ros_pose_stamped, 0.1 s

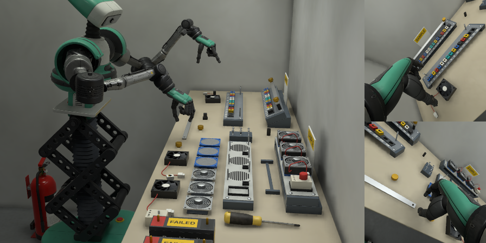R 463 -197 949, 1 0 -100, 100 -1 1, 22, tips 15 21 124, 15 73 125, 6 43 74, -10 40 66, -21 39 59. L 533 381 1083, 10 5 -99, -95 30 -8, 72, tips 15 12 123, 16 -105 124, 6 -44 74, -10 -40 66, -21 -39 60. Base. Camera 652 -1946 1509, -11 95 -31, 99 11 -1
right_pose: {position: {x: 0.4631, y: -0.1970, z: 0.9485}, orientation: {x: 0.712, y: 0.702, z: 0.005, w: 0.002}}
right_gripper: {position: 0.0224}
right_thumb: {thumb_x: 0.0154, thumb_y: 0.0208, thumb_z: 0.1243}
right_index: {index_x: 0.0154, index_y: 0.0729, index_z: 0.1250}
right_middle: {middle_x: 0.0060, middle_y: 0.0435, middle_z: 0.0740}
right_ring: {ring_x: -0.0100, ring_y: 0.0402, ring_z: 0.0659}
right_little: {little_x: -0.0211, little_y: 0.0392, little_z: 0.0592}
left_pose: {position: {x: 0.5334, y: 0.3809, z: 1.0827}, orientation: {x: -0.593, y: 0.803, z: -0.009, w: 0.056}}
left_gripper: {position: 0.0717}
left_thumb: {thumb_x: 0.0154, thumb_y: 0.0123, thumb_z: 0.1229}
left_index: {index_x: 0.0156, index_y: -0.1053, index_z: 0.1239}
left_middle: {middle_x: 0.0058, middle_y: -0.0436, middle_z: 0.0743}
left_ring: {ring_x: -0.0097, ring_y: -0.0403, ring_z: 0.0658}
left_little: {little_x: -0.0210, little_y: -0.0393, little_z: 0.0599}
base: {forward: 0.0000, left: 0.0000, turn_left: 0.000}

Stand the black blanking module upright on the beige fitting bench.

right_pose: {position: {x: 0.4631, y: -0.1970, z: 0.9486}, orientation: {x: 0.712, y: 0.702, z: 0.005, w: 0.002}}
right_gripper: {position: 0.0222}
right_thumb: {thumb_x: 0.0153, thumb_y: 0.0206, thumb_z: 0.1241}
right_index: {index_x: 0.0153, index_y: 0.0725, index_z: 0.1250}
right_middle: {middle_x: 0.0060, middle_y: 0.0436, middle_z: 0.0742}
right_ring: {ring_x: -0.0101, ring_y: 0.0402, ring_z: 0.0661}
right_little: {little_x: -0.0207, little_y: 0.0393, little_z: 0.0592}
left_pose: {position: {x: 0.5458, y: 0.3341, z: 1.1104}, orientation: {x: -0.545, y: 0.834, z: -0.014, w: 0.084}}
left_gripper: {position: 0.0716}
left_thumb: {thumb_x: 0.0150, thumb_y: 0.0118, thumb_z: 0.1231}
left_index: {index_x: 0.0155, index_y: -0.1052, index_z: 0.1240}
left_middle: {middle_x: 0.0058, middle_y: -0.0440, middle_z: 0.0742}
left_ring: {ring_x: -0.0098, ring_y: -0.0404, ring_z: 0.0658}
left_little: {little_x: -0.0202, little_y: -0.0391, little_z: 0.0600}
